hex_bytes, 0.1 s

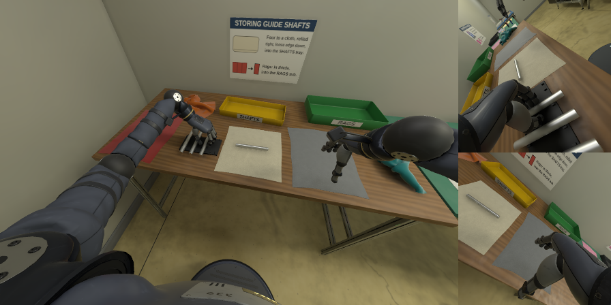R 306 363 287, 0 100 0, 21 0 98, 96, tips 15 -12 123, 21 106 124, 4 106 125, -13 107 122, -28 104 102. L -111 492 503, 0 100 0, -98 0 20, 25, tips 15 -27 124, 21 -67 126, 4 -67 126, -12 -67 121, -28 -69 109. Base. Head 12 48. Camera 1365, 0 74 67, 100 0 0

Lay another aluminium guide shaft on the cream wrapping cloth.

800800800800800800000800800800800800800800800800800800800800800800800800800800800800F2380D76D7CD80084E7E78008237F3800800800800800800800800800800800
